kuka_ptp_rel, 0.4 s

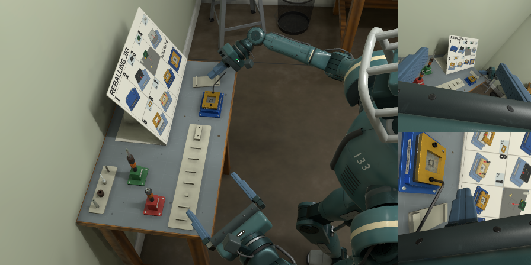R joints 11 47 9 77 93 -61 27, 544 -454 106, 73 48 -49, 38 31 87, 0. L joints 34 29 16 134 -101 80 16, 425 190 446, 66 -75 -7, -70 -65 30, 110. Torso joints 406. Base. Camera 325 569 1240, 16 -55 -82, -98 -16 -9

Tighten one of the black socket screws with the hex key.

R: PTP_REL {A1 -16.50, A2 -1.87, A3 5.42, A4 20.55, A5 -25.43, A6 16.68, A7 40.71}
R: GRIP(20.0)
